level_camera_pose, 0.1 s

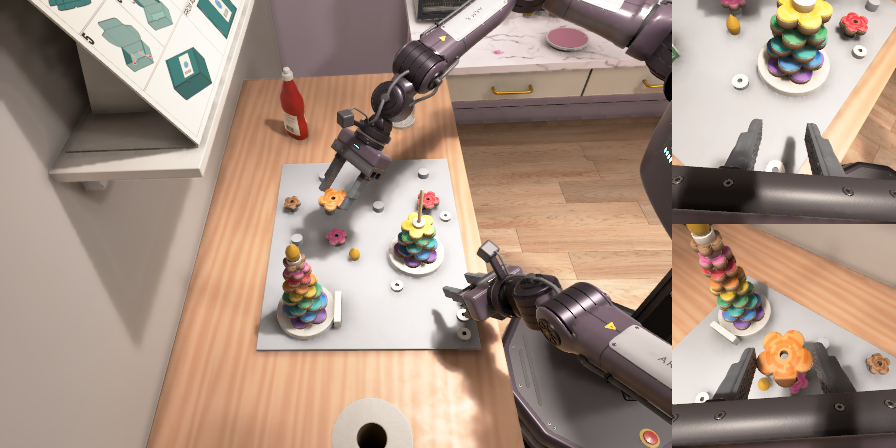R -51 678 635, -56 70 -44, -62 0 79, 56. L 179 772 472, -38 71 60, 85 0 53, 43. Camera 856, -6 77 64, 100 7 0
R487669409444570456438500579056 L545693368462571560585500553043

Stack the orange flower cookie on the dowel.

R497661407450571450429500571054 L547697362466571562587500548043
